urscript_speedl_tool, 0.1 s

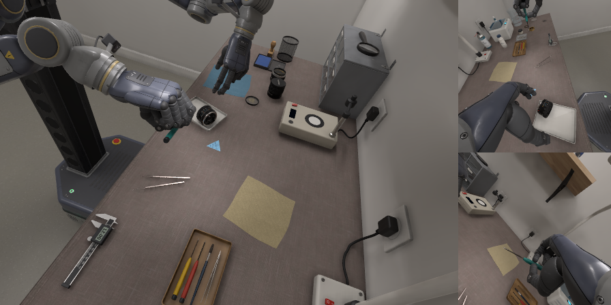R -44 353 349, 43 89 -18, 90 -43 0, 0, tips 18 35 107, 19 54 109, 7 45 64, -10 43 57, -22 42 52. L 34 427 666, -33 93 18, -4 -21 98, 86, tips 15 4 124, 24 -97 125, 6 -97 125, -10 -40 66, -21 -39 59. Camera 596, 12 75 65, 99 -16 0

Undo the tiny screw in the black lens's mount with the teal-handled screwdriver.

speedl(in_tool([0.000, 0.000, 0.000, 0.00, 0.00, 0.00]), a=5) # right
rq_move(255) # right
set_thumb([0.000, 0.000, 0.000]) # right
set_index([0.000, 0.000, 0.000]) # right
set_middle([0.000, 0.000, 0.000]) # right
set_ring([0.000, 0.000, 0.000]) # right
set_little([0.000, 0.000, 0.000]) # right
speedl(in_tool([-0.008, -0.038, 0.018, -0.24, -0.10, 0.65]), a=5) # left
rq_move(27) # left
set_thumb([0.000, 0.000, 0.000]) # left
set_index([0.000, 0.000, 0.000]) # left
set_middle([0.000, 0.000, 0.000]) # left
set_ring([0.000, 0.000, 0.000]) # left
set_little([0.000, 0.000, 0.000]) # left
